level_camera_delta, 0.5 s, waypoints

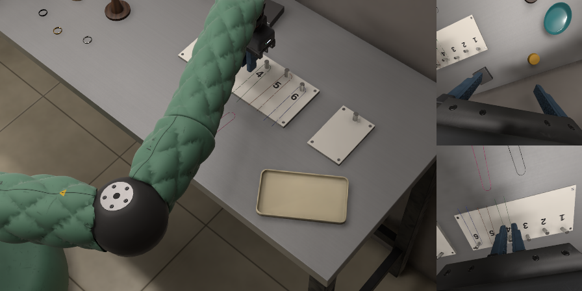R -15 1171 962, 0 100 0, -73 0 68, 11. L -77 1049 1226, 0 100 0, -25 0 97, 110. Camera 2054, -5 84 54, 100 6 0

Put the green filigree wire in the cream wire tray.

R500544500501502500500 L500500500500500500500
